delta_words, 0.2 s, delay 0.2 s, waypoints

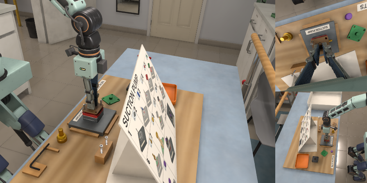R -128 468 642, 0 100 1, 28 -1 96, 13. Base. Camera 569, 3 54 84, 100 -6 0

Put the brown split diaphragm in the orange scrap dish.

R right 4 up 39 away 14 tipaway 0 close 5 B500500500
